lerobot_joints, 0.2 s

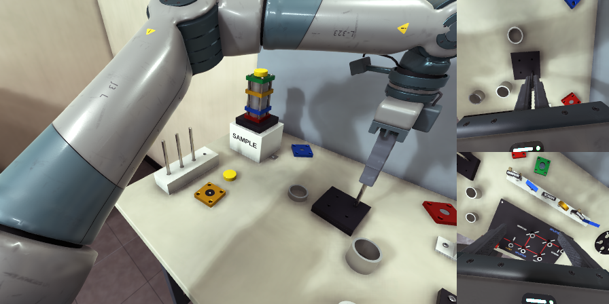R joints 6 134 21 117 141 -90 34, 365 -374 239, 0 0 -100, 0 -100 0, 128. L joints 117 4 -95 85 -63 89 -31, 547 -93 107, 0 0 -100, 94 -35 0, 7. Torso joints 513. Base. Head 23 35. Camera 135 33 396, 76 32 -57, 39 -92 0
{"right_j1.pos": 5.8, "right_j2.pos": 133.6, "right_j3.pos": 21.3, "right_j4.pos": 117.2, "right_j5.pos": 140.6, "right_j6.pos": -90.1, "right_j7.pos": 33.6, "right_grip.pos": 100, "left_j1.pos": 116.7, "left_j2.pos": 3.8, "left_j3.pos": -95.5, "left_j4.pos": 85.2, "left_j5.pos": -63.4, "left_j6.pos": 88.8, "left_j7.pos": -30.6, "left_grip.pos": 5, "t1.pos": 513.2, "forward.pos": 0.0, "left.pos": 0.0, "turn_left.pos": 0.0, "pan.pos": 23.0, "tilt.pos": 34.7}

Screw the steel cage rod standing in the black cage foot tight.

{"right_j1.pos": 5.8, "right_j2.pos": 133.5, "right_j3.pos": 21.3, "right_j4.pos": 117.3, "right_j5.pos": 140.5, "right_j6.pos": -90.1, "right_j7.pos": 33.6, "right_grip.pos": 100, "left_j1.pos": 113.3, "left_j2.pos": 3.9, "left_j3.pos": -91.0, "left_j4.pos": 85.3, "left_j5.pos": -67.0, "left_j6.pos": 92.3, "left_j7.pos": -63.3, "left_grip.pos": 0, "t1.pos": 513.5, "forward.pos": 0.1, "left.pos": -0.1, "turn_left.pos": 0.0, "pan.pos": 23.0, "tilt.pos": 34.7}
